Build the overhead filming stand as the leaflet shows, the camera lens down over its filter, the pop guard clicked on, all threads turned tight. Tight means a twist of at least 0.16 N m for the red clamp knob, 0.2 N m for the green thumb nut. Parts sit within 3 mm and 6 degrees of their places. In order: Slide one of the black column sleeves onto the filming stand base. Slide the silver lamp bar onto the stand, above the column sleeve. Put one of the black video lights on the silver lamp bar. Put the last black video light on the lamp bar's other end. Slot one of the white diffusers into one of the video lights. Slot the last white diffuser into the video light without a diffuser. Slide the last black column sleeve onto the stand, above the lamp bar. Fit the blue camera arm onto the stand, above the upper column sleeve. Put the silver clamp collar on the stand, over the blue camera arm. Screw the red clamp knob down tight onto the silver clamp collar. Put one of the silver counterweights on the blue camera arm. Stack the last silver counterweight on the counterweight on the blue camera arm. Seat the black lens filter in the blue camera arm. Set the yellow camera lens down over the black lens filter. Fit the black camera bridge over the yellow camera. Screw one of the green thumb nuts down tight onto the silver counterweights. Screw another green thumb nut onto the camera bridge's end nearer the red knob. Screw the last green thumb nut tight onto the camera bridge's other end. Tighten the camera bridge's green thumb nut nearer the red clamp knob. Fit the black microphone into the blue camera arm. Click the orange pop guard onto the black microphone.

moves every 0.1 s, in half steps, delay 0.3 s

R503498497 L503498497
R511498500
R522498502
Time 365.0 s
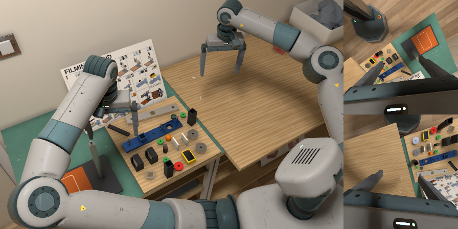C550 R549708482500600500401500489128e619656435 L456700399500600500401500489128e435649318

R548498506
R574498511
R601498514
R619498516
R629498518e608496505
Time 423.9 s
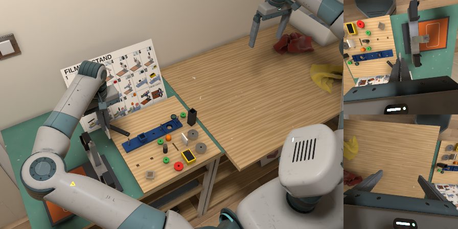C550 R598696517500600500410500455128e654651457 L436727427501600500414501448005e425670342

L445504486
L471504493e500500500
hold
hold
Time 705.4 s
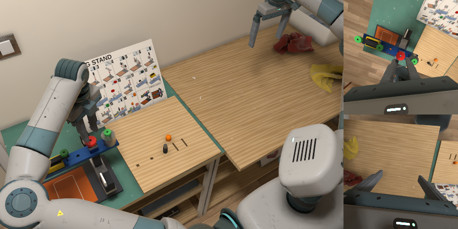C550 R598696517500600500411500455128e654651457 L441705405499600500546500589035e425656323

L600574549501496497500e517506577
L590592545502496499500e513518573
L583602539e513526573
L582604537502496499500e517530577
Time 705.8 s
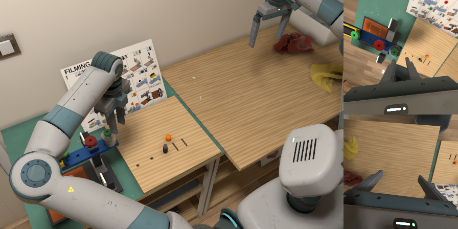C550 R598696517500600500411500455128e654651457 L461712415499600500544500590035e429653336

L581604538e520534580
L581604540e524536583
L581606540502498499500e528540588
L581606538502496499500e532542588
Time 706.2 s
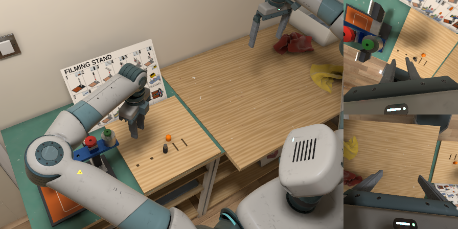C550 R598696517500600500410500455128e654651457 L476730422499600500542500591035e432657349

L575600536e532544584
L569592532e534544577
L553570524
L535548516
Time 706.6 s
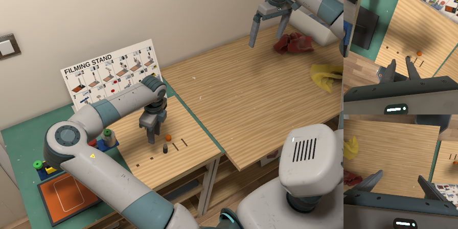C550 R598696517500600500411500455128e654651457 L489748429499600500540500591035e437663364

L518524508
hold
hold
hold
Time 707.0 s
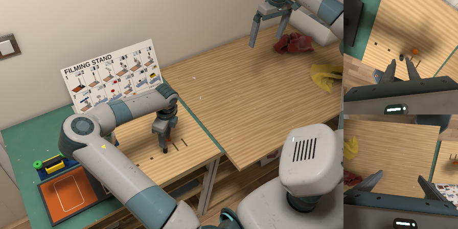C550 R598696517500600500411500455128e654651457 L497758433499600501540500592035e441668372

hold
hold
L497498497
hold
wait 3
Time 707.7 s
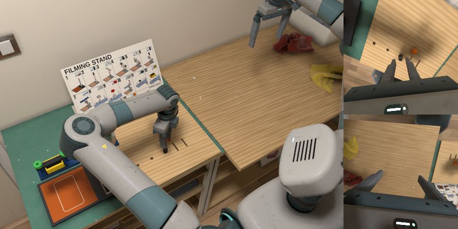C550 R598696517500600500410500455128e654651457 L497759433500600501540499592035e441668372

L499512498500498500500
L499526498
L499544498
L499554498
L500554496499500498500e501532513
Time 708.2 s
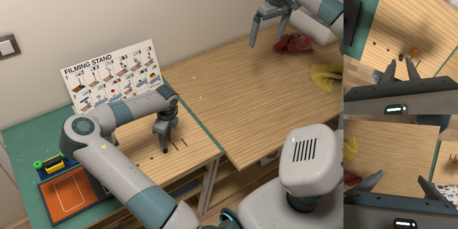C550 R598696517500600500411500455128e654651457 L497760433500600501540499592035e441670373

L501544497
L501526497
hold
hold
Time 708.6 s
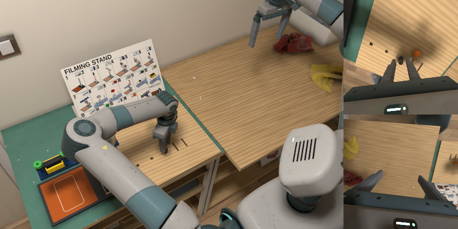C550 R598696517500600500411500455128e654651457 L497769433500600500540500592035e441675374

hold
L498498496500500500465
hold
hold
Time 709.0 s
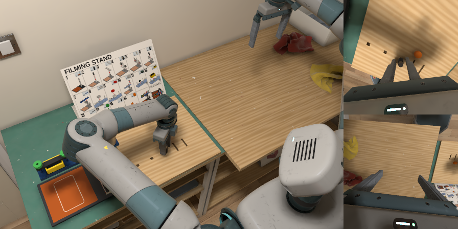C550 R598696517500600500411500455128e654651457 L497771433500600500540500592035e441676375

L499498498
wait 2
L499486498
L497470497
L488442492501498502500
L476420484500494500500
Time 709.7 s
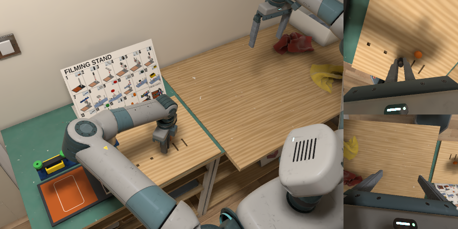C550 R598696517500600500410500455128e654651457 L497771433500600500540500592017e441675375

L458402476500490500500e479448450
L442394470500488500500e473446435
L433392463500486500500e472448427
L429392460500486500500e472454423
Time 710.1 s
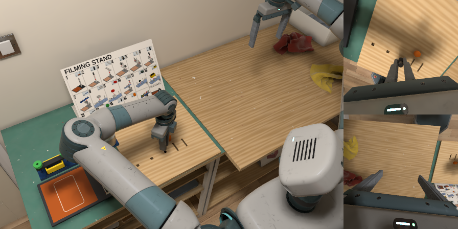C550 R598696517500600500411500455128e654651457 L494761432500600501538499593017e438669369

L428392461500486500500
L428392463498486501500
L428392461498484501500
L428394461498484501500e488466434
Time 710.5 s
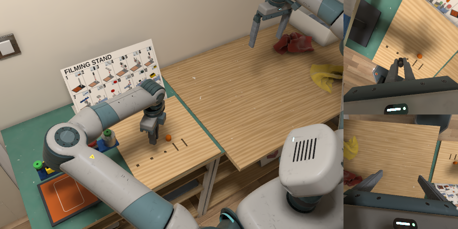C550 R598696517500600500410500455128e654651457 L483743426500600501530499595017e433660355

L428394461500484500500e490466435
L428394461500486500500
L425394460500484500500
L422400459498484501500
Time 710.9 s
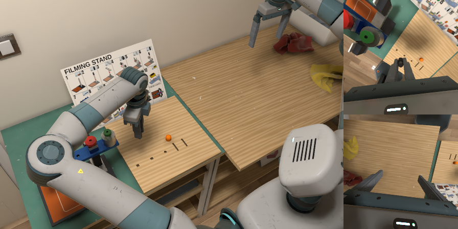C550 R598696517500600500410500455128e654651457 L470724420500600501521499598017e430654342

L414418453498482501500e494486448
L403442449499480503500e490496444
L392472443499478503500e483512438
L386496439499476503500e479526437
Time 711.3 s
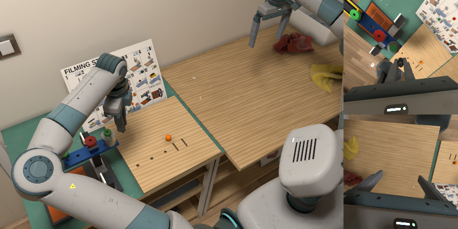C550 R598696517500600500411500455128e654651457 L457707413501600501512499599017e428651331

L386518439500476500500e477536440
L392536443500478500500
L416560454501482502500
L442576470499488503500
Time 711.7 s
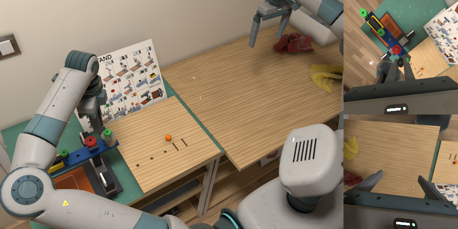C550 R598696517500600500411500455128e654651457 L438702404500600501498499600017e425654319

L469570483499492503500
L485552489
L496526495
L500510496
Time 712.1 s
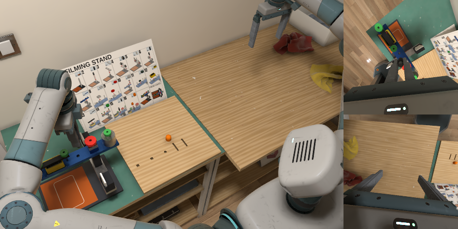C550 R598695517500600500410500455128e654651457 L423713397500600501488499599017e421662312

hold
hold
L502498499
hold
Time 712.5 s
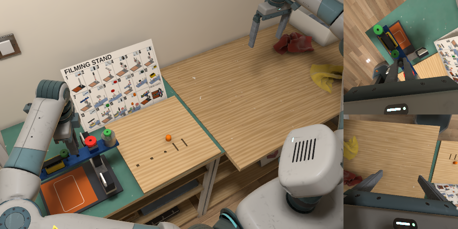C550 R598696517500600500411500455128e654651457 L422718396500600500487499599017e421664311

hold
L504496498
hold
L504496500
L504498498
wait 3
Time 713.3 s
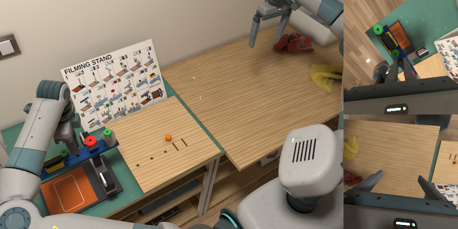C550 R598696517500600500411500455128e654651457 L422718396500600501487499599017e421664311

L502506499
L502512499e500498506
L502518499
L502516499
L502518499500498500500
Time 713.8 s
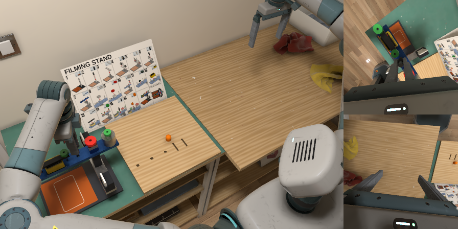C550 R598696517500600500411500455128e654651457 L422719396500600500487500599017e421665311

L502518499
L502512499
hold
hold
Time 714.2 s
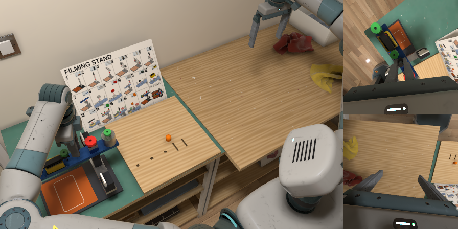C550 R598696517500600500411500455128e654651457 L422722396500600500486500599017e420665311

L503500497500500500514
hold
hold
L502498499
hold
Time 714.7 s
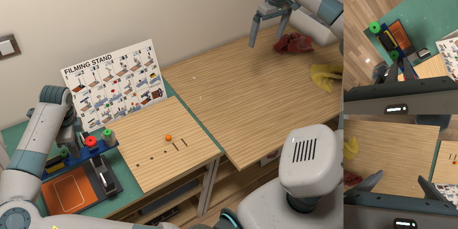C550 R598696517500600500411500455128e654651457 L422723396500600500486500599031e420666311

hold
L502486499
L502470499
L505440502
L516420508e513462521
L546426528e517454541
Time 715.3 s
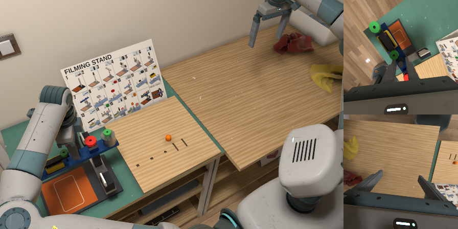C550 R598696517500600500411500455128e654651457 L422723396500600500486500599031e420665311

L577446550500498500500e521452563
L599468567e524456579
L609482574500496500510e527460586
L610490573e530462589
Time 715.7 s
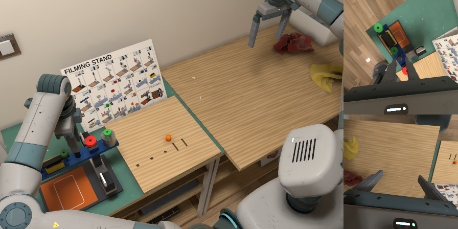C550 R598695517500600500411500455128e654651457 L427711399500600501486499599031e423658316

L610498572500496500500e533468590
L605522567e530482587
L598548564502496499500e526496584
L589572558e520510580
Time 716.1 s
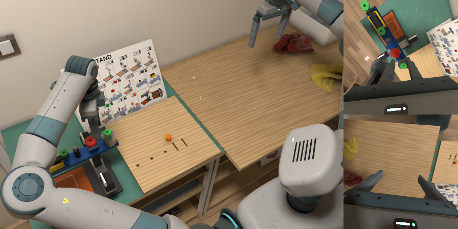C550 R598696517500600500411500455128e654651457 L445708412499600500484500599041e428651331

L581584555e519518579
L580590551502498499500e520524580
L577592550e523530581
L577592550502498499500e525534583
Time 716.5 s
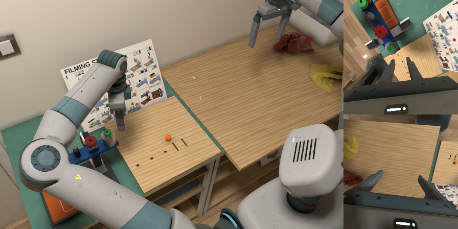C550 R598696517500600500411500455128e654651457 L462717423499600500482500598041e432651345

L577594550502498499500e531536587
L577594550e536536587
L577594550502496499500e538542588
L577592550e542546586
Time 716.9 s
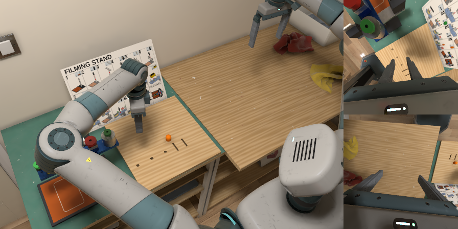C550 R598696517500600500410500455128e654651457 L475733432499600500481500598041e437656359

L574594549e547550587
L568588545502498499500e545550579
L562580539e544548570
L547560530e535540553
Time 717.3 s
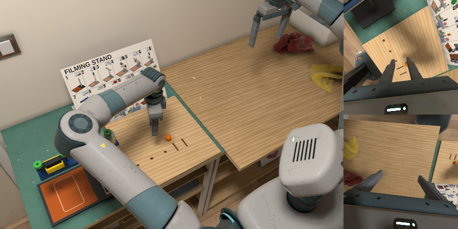C550 R598696517500600500411500455128e654651457 L489750441499600500479500598041e444663374

L532542519e523532536
L516520508e512518519
Le506508508
L502500499
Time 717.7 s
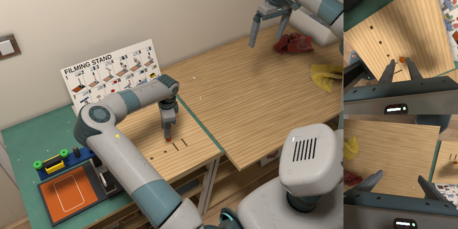C550 R598696518500600500411500455128e654651457 L499763448499600500478500598041e451669384

hold
hold
hold
hold
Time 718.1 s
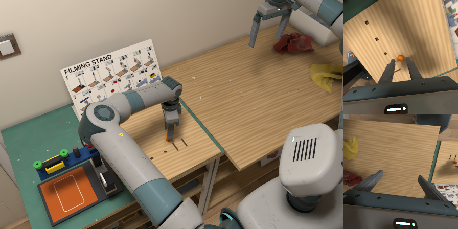C550 R598696517500600500410500455128e654651457 L501765449500600501478499598041e451670385

L497498497
L496498495
hold
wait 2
L498508496
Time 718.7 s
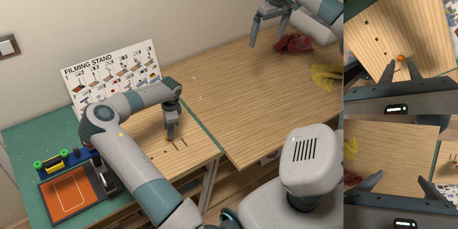C550 R598696517500600500411500455128e654651457 L500765449500600501479499598041e451670384

L498520496499498498500
L498536496
L499544498
L499544498500500500500
L501536497
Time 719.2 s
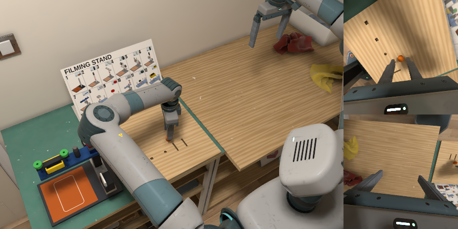C550 R598696517500600500411500455128e654651457 L500767449500600500478500598041e451672385

L501520497
hold
hold
hold
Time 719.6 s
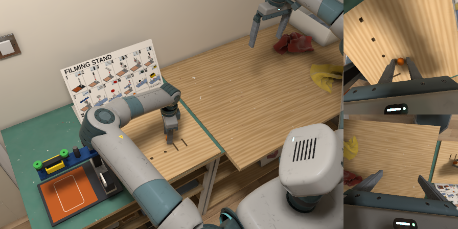C550 R598696517500600500411500455128e654651457 L500774449500600500478500598041e451676386

L498498496500500500460
hold
hold
L499498498
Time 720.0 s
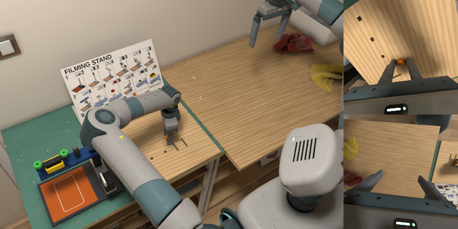C550 R598696517500600500411500455128e654651457 L500775449500600500478500598040e451676386

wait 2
L498486496
L495472493e500482496
L483448485
L469428476500498500500
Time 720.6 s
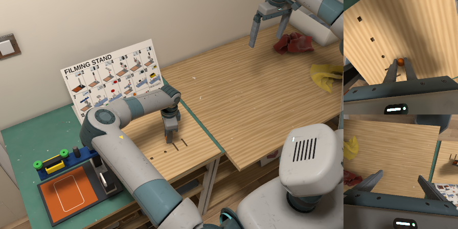C550 R598696517500600500411500455128e654651457 L500775449500600500478500598024e451676386

L451410466
L439402456500498500500e460448434
L432400450500496500500
L429400449
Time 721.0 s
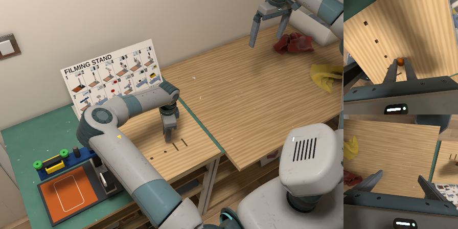C550 R598696517500600500411500455128e654651457 L497766447500600500477500597024e447669380

L429400449
L429400449498498501500e467460425
L428400447498496501500e471460425
L428402447e476464426
